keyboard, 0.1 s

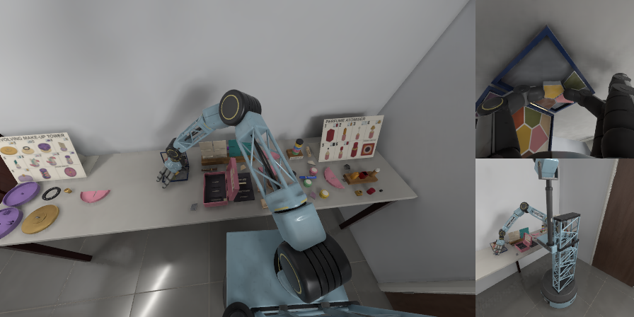R -417 884 595, -32 95 5, -57 -15 -81, 32, tips 0 -30 158, 30 110 169, 0 25 160, -30 106 171. Base. Camera 1704, 0 78 63, 100 0 0

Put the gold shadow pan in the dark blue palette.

> a1 x14
